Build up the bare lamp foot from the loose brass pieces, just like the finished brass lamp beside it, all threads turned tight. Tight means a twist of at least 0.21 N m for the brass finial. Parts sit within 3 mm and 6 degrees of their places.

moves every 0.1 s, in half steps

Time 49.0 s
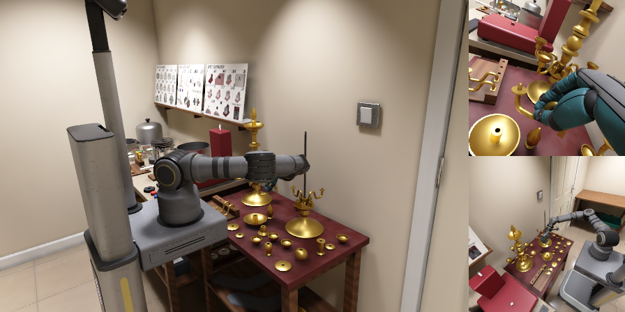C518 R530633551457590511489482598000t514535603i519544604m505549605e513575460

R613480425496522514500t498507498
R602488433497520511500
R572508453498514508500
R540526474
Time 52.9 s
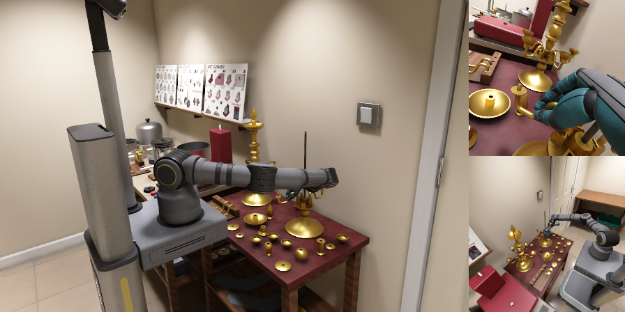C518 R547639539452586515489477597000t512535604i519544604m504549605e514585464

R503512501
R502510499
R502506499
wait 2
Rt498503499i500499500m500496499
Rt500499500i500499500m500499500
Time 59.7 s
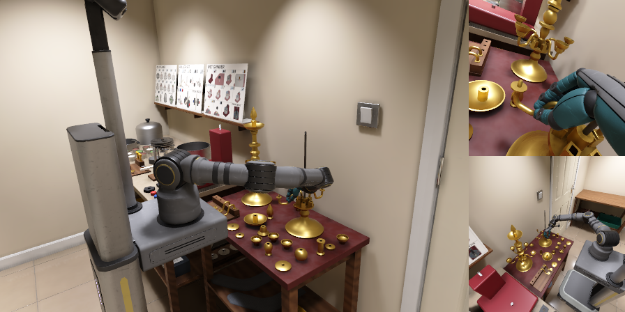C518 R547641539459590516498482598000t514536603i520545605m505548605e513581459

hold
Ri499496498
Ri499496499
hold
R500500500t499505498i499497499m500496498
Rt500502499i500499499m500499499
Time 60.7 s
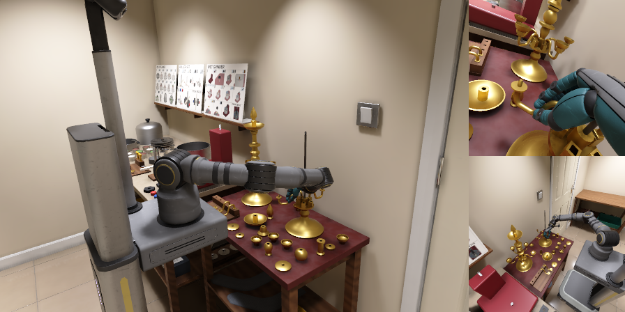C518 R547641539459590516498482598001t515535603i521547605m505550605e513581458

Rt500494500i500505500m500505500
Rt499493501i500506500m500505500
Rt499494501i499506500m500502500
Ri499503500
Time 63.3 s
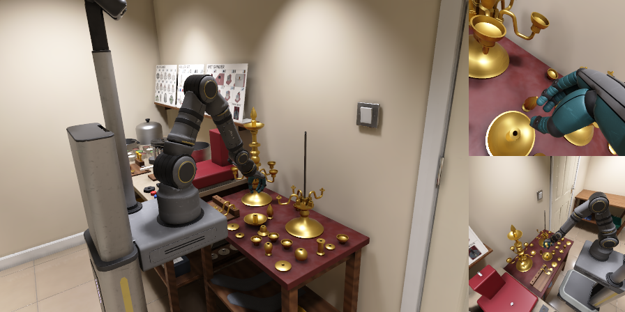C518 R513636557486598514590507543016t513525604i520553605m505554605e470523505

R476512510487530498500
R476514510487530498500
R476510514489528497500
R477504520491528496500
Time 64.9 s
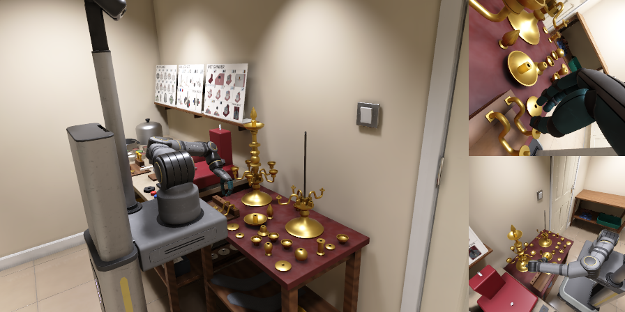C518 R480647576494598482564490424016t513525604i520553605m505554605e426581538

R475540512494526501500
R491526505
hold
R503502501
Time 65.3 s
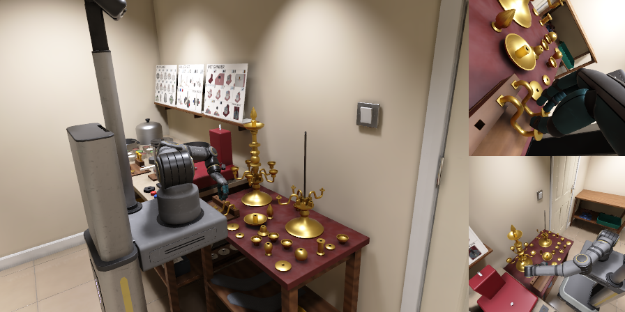C518 R477652577492598479555487417016t513525604i520553605m505554605e432585540

hold
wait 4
R503498498
hold
hold
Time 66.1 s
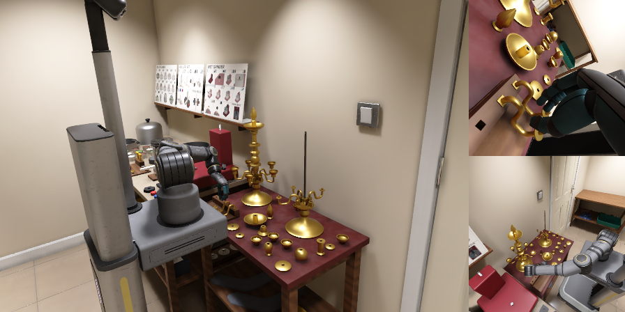C518 R477652577491598480555488417016t513525604i520553605m505554605e432585540

hold
R500514500
R500528500
R500544500
R502548499
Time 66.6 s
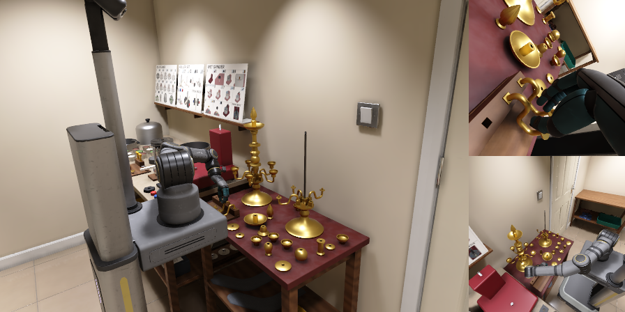C518 R477657578491598480555488417016t513525604i520553605m505554605e434587540

R502544499
R502534499500500500500
R502520499
hold
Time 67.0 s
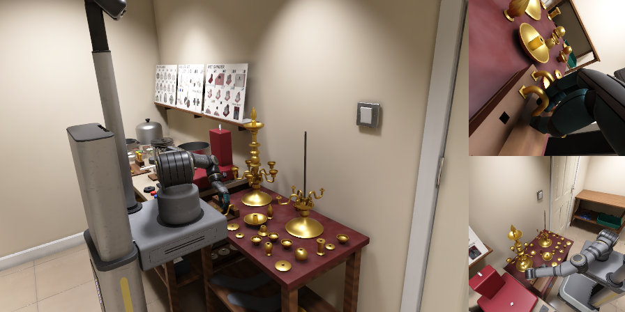C518 R477663577491597479555487417016t513525604i520553605m505554605e437591540

hold
hold
Rt500502500i500499500m500498500
Rt500504500i500497500m500496500
Rt500504500m500495500
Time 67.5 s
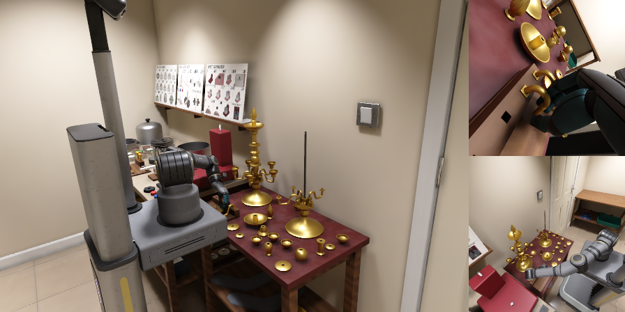C518 R477664578491598480555488417013t513527604i520552605m505552605e437591540

Rt500504500i500497500m500495500
Rt500503500i500497500
Rt499500500i500500501m500499500
Rt500504499i500499500m500499499
Rt501507497i500497498m500497498
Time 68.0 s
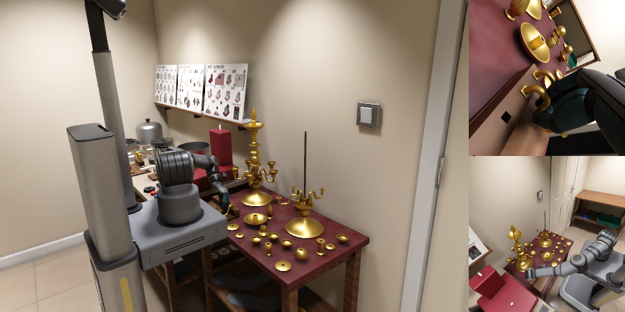C518 R477664578491598480555488417004t513532604i520550605m505547605e437591540

Rt501510497i499495498m500495498
Rt501507498m500497499
Rt500504499i499497499m500499500
Rt500503499i499496499
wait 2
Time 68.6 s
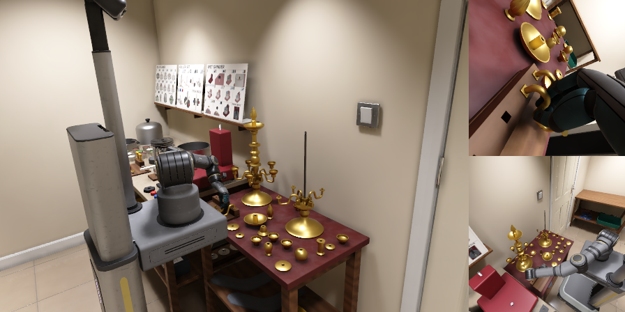C518 R477664578491598480555488417000t513534603i519550605m505544603e437591540

R502490499
R500482500e493498500
R500470500i500496499
R499468498
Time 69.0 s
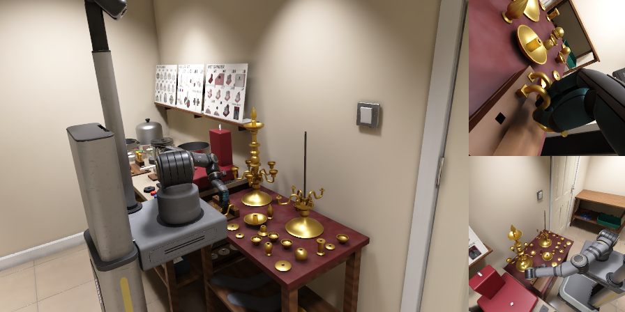C518 R477660578491598480555488417000t513534603i520550605m505544604e436591540

R501474497
Rt501505498i499495498
Rt501506498m500499500
Rt501507497i499495498m500498499
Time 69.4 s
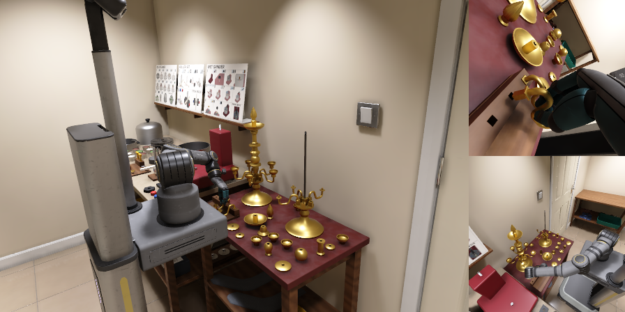C518 R477658577491598480555488417000t512534603i520549605m505544604e434589540

Rt501507498
R502496499
R502482499t502506498
R503462498i499494498m500499500
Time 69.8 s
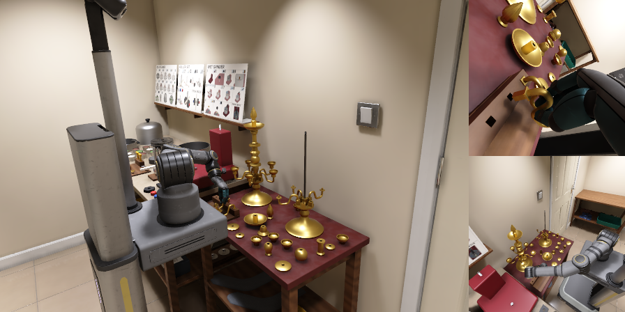C518 R477657578491598480555488417000t512535603i520549605m505543603e434588540

R515440486498492501500t502506498
R533426469497482499500
R560434444494468501500e437466479
R581448425493458500500e434472474
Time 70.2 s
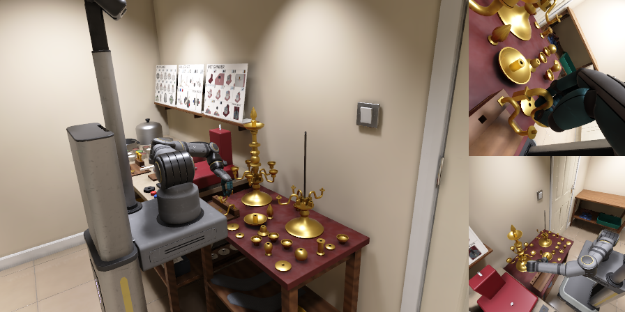C518 R484645571493597477565487425000t512535603i521549605m505543603e426582538

R596462411490450499500e439480475
R599464408490446499500
R600466405488444500500
R600464405488444500500
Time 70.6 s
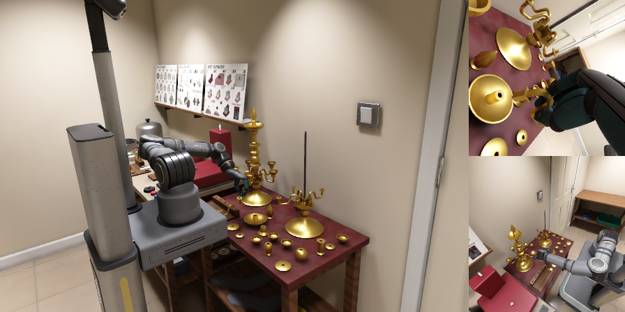C518 R501639555501596471586484451000t512535603i521549605m505543603e417577534

R601466404490444499500e480468486
R602466406490444499500
R602468406491442496500t503507498i498494498
R603470407491442496500
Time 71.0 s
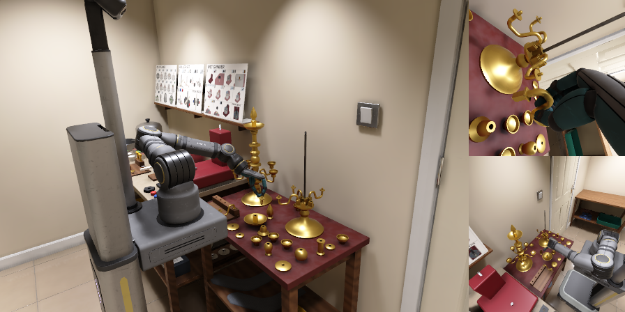C518 R519633538512594468597482484000t513535603i520549605m505543603e416569532

R603472407491442496500
R606476408489440497500
R609482409488436495500
R612486414490434494500
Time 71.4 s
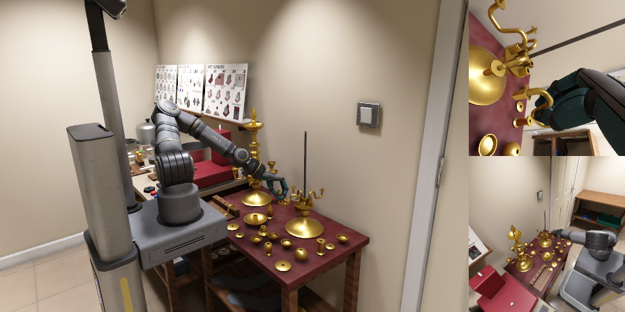C518 R538630521525591468596481522000t513535604i520549605m505543603e435546532

R618490433493430492500e714382410
R625490460497428490500e693434406
R624492506499438491500e648482432
R617494545499452494500
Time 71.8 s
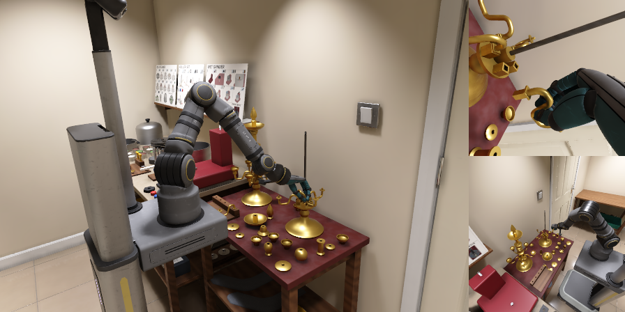C518 R560629516540589478578479558000t513535604i520549605m505543603e469531517

R599500574500468496500
R580508581500480496500
R550522561
R526532536
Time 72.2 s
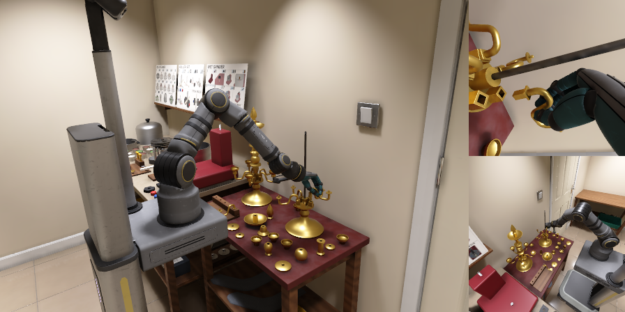C518 R573631529544588482571478567000t513535604i520549605m505543603e480538518

R510528513
hold
hold
hold
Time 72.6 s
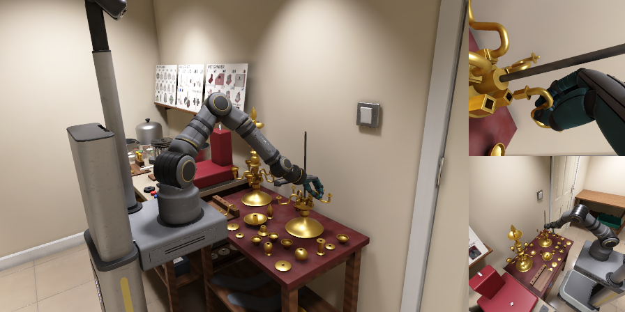C518 R573634530545588483571477567000t513535604i520549605m505543603e481541520

R500502500498500501500i498492497
R500506500495500503500
R498508501
R499506498
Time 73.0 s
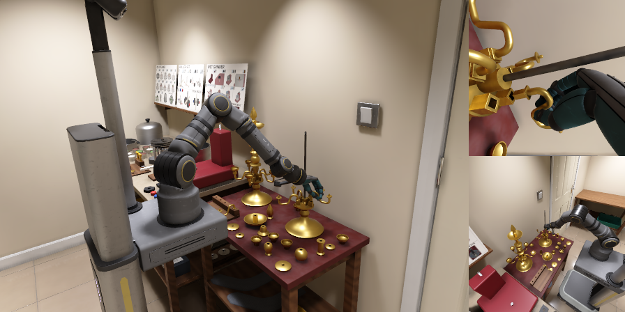C518 R573635530543588481571480568000t513535604i520549605m505542603e481541520

R499508498
R501510497
R500508500
R500504500
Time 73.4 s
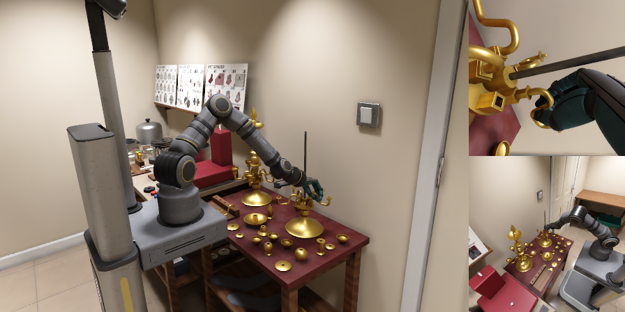C518 R573637530543588481571480568000t513535604i520549605m505542603e482543521

hold
hold
hold
R502506499
R502514499
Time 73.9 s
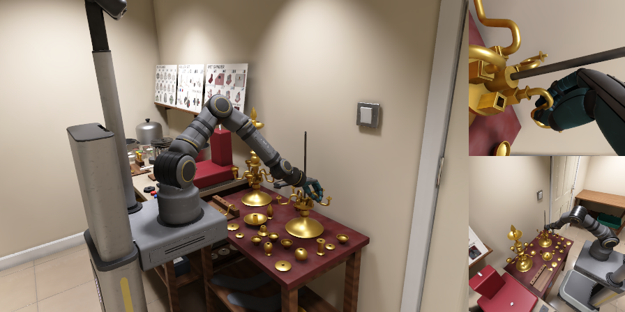C518 R573637530543588481571480568000t513535604i520549605m505542603e482543521

R500520500
R500520500
R500512500
hold
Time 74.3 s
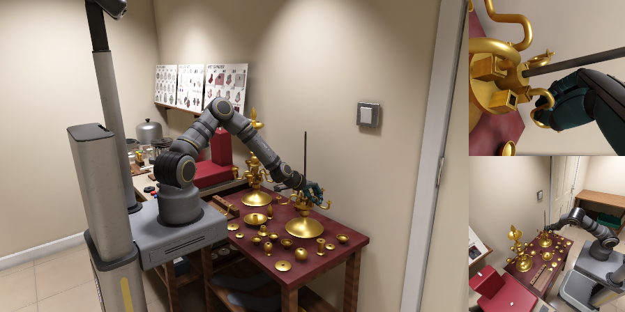C518 R573640530543588481571480568000t513535604i520549605m505542603e483546522

hold
R500502500t501506498i499494498
Rt500502499i500498499
Rt500499500i500501500m500501500
R500500500t501498500i500501500m500502500
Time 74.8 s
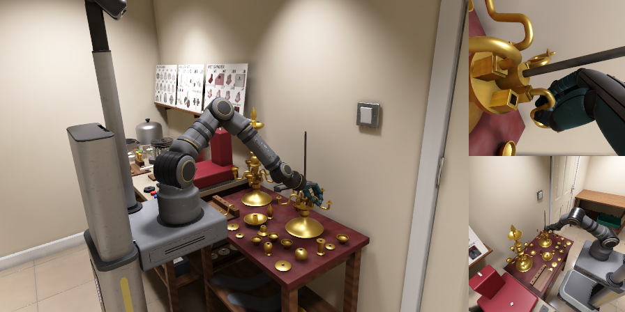C518 R573641530543588481571480568000t512534604i520550605m505543603e483546522

Rt501498500i500502500m500503500
Rt500497500i500502500m500503500
Rt500494500i500505500m501508501
Rt500494501i500505500m500510502
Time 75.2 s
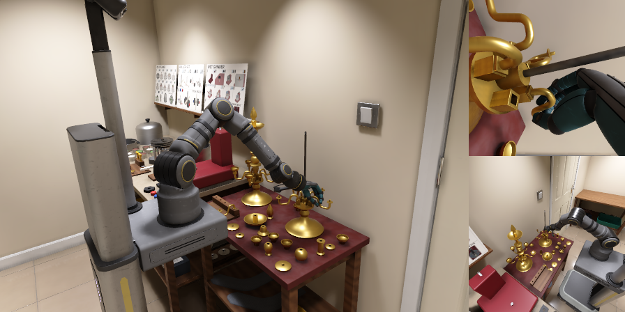C518 R573641530543588481571480568009t513530604i520554605m505548603e483546522

Rt500495501i500505500m500511502
Ri500501500m500508502
Rt500498500i500498500m500502501
Ri500497500m500498500
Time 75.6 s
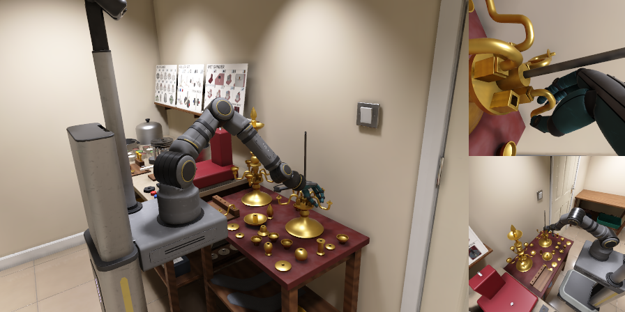C518 R573641530543588481571480568017t513526604i520556605m505556606e483546522

Ri500497500
hold
hold
R504482495
R508464491
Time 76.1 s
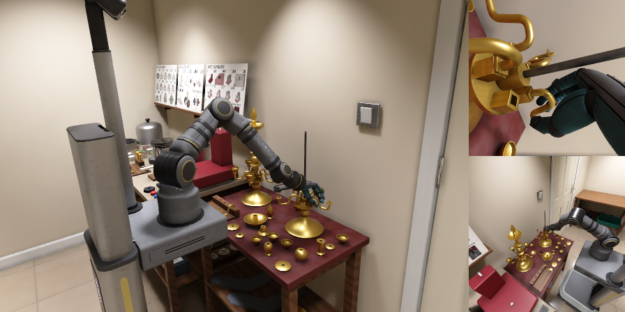C518 R573641530543588481571480568016t513525604i520553605m505554605e483545522

R512438484501504502500
R502430480501510502500
R463448484505532504500
R417480488506554506500
